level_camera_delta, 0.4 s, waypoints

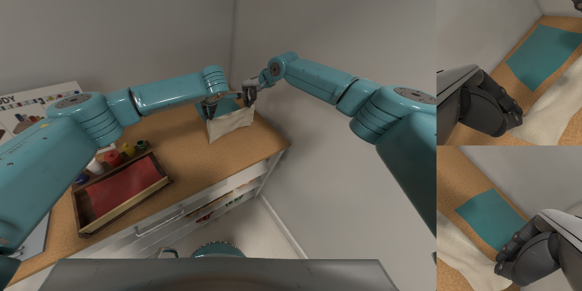R 127 391 542, -1 100 1, -49 -1 87, 0, tips 15 33 124, 21 45 124, 7 44 124. L -34 391 459, 0 100 1, 34 1 -94, 0, tips 15 -38 124, 22 -46 124, 3 -44 124. Base. Head 0 52. Camera 1359, 0 79 62, 100 0 0

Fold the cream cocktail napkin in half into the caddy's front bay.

R500500500t502522492i498487493m499494497 L500500500t503479492i498514493m501505497 B500500500 E499500
